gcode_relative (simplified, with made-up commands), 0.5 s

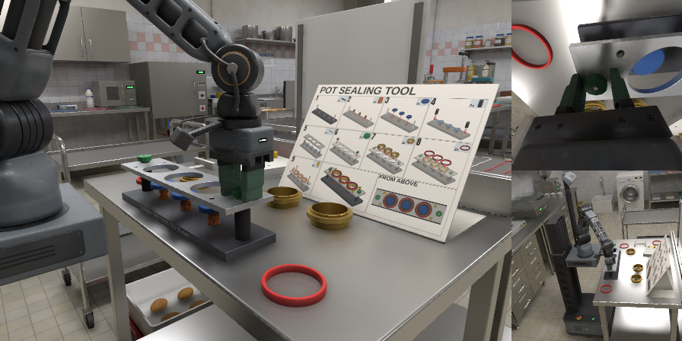R 343 -313 104, 0 0 -100, -13 99 0, 39. Base. Camera 24 -754 273, 60 76 -24, 78 -62 -1

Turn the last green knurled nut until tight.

G91 G1 X0.1 Y0.1 Z-0.2 A0.1 B-0.4 C60.2 S26.0
